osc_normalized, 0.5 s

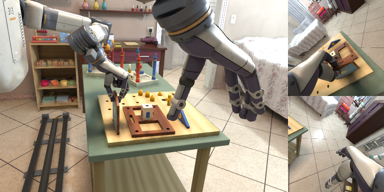R 484 -419 287, 0 0 -100, 100 0 0, 96, tips 15 -12 123, 21 106 124, 4 106 125, -13 107 122, -28 104 102. L 407 20 130, -1 0 -100, -100 0 1, 5, tips 15 -34 124, 24 -53 126, 6 -54 125, -10 -40 64, -21 -39 58. Base. Camera 294 -704 439, 26 89 -38, 96 -26 5

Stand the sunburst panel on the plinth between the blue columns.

[0.000, 0.000, 0.000, 0.000, 0.000, 0.000, -1.00, 0.000, 0.000, 0.000, 0.000, 0.000, 0.000, 0.000, 0.000, 0.000, 0.000, 0.000, 0.000, 0.000, 0.000, 0.000, 0.002, 0.002, 0.072, 0.000, 0.000, 0.000, 1.00, -0.001, -0.012, 0.003, 0.002, 0.009, -0.002, -0.001, 0.011, 0.002, 0.001, -0.005, -0.020, -0.002, -0.007, -0.022, 0.000, 0.000, 0.000]
